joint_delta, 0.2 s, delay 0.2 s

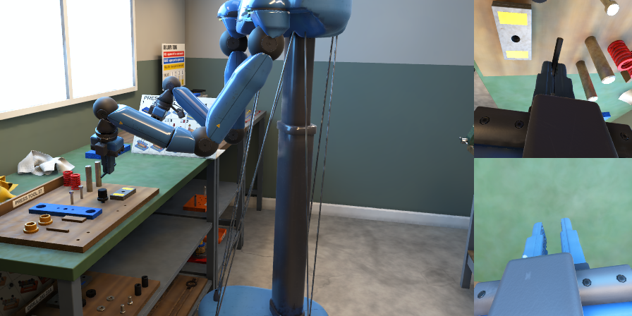R joints 15 -7 140 0 -110 0, 408 -305 997, 39 -10 -92, -25 -97 0, 22. L joints -6 26 90 21 -111 73, 572 83 961, 1 -34 -94, 85 -49 19, 6. Torso joints 712. Base. Camera 516 1606 1376, -24 -94 -24, -97 24 2

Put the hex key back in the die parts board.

R501500499501501499500 L542513501464497448494
